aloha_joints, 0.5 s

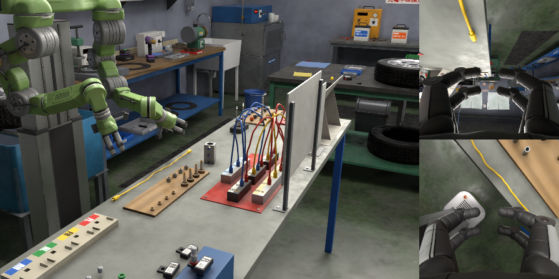R joints -11 -67 75 100 50 -118 93, 323 -102 114, 18 21 -96, 77 -64 0, 27, tips 18 -21 131, 18 22 131, -18 22 130, -18 -22 130. L joints -27 -41 77 57 4 -143 69, 377 255 109, 5 80 -60, -100 5 -1, 27, tips 18 22 131, 18 -22 131, -18 -21 131, -18 22 130. Torso joints 800. Base. Camera 1339 -1329 720, -43 84 -34, 89 45 1
[-0.468, -0.715, 1.345, 0.988, 0.078, -2.496, 1.200, 0.22, 0.018, 0.022, 0.131, 0.018, -0.022, 0.131, -0.018, -0.021, 0.131, -0.018, 0.022, 0.130, -0.190, -1.164, 1.308, 1.743, 0.867, -2.055, 1.616, 0.22, 0.018, -0.021, 0.131, 0.018, 0.022, 0.131, -0.018, 0.022, 0.130, -0.018, -0.022, 0.130, 0.800, 0.000, 0.000, 0.000]

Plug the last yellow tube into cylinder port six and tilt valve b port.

[-0.467, -0.721, 1.347, 0.994, 0.078, -2.495, 1.199, 0.22, 0.018, 0.022, 0.131, 0.018, -0.021, 0.130, -0.018, -0.021, 0.131, -0.018, 0.022, 0.130, -0.196, -1.168, 1.308, 1.747, 0.865, -2.054, 1.620, 0.22, 0.018, -0.021, 0.131, 0.018, 0.021, 0.131, -0.018, 0.021, 0.131, -0.018, -0.022, 0.130, 0.800, 0.001, -0.001, 0.000]
